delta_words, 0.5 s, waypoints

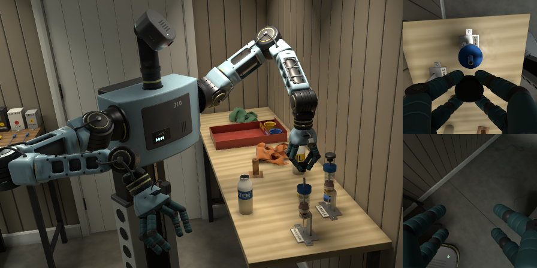R -114 596 820, 46 82 -35, -60 0 -80, 60, tips 18 -38 130, 19 38 131, -19 38 131, -19 -38 131. L 287 640 1240, 0 100 0, -100 0 -7, 13, tips 19 14 131, 19 -16 131, -19 -16 131, -19 14 130. Base. Camera 902, -3 38 93, 100 8 0

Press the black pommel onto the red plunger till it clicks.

R right 0 open 1t500500500i500500500m500500500r500500500 L down 1 near 21 close 13t499481491i502530483m502531483r502472484 B500500500
